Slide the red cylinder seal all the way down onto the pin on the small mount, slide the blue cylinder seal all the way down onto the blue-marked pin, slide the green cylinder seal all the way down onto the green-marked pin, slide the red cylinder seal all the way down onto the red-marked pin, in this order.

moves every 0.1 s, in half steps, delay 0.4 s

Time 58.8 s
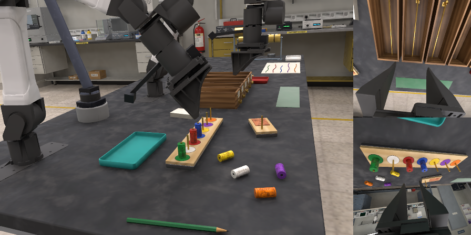C518 R507546411566575499499503600034 L549547505499600499544501590075

hold
hold
hold
hold
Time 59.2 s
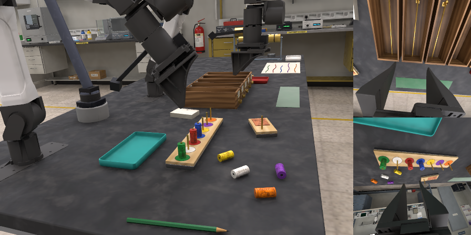C518 R500541411564577499499503600034 L549547505499600499544501590075

R489496495
hold
hold
hold
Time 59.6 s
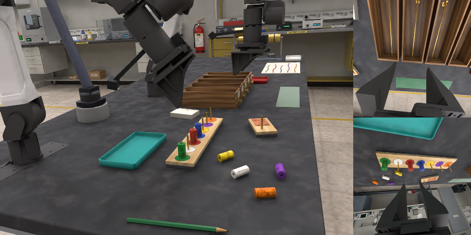C518 R499541411562578499499503600034 L549547505499600499544501590075

hold
hold
hold
hold
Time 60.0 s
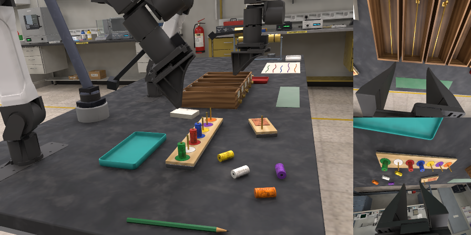C518 R499541411562578499499503600034 L549547505499600499544501590075

hold
hold
hold
hold
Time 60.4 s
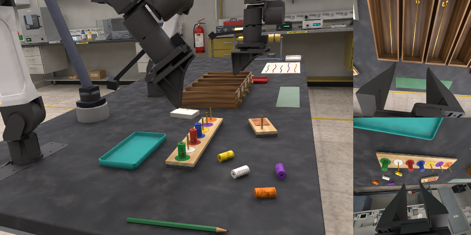C518 R499541411562578499499503600034 L549547505499600499544501590075

done
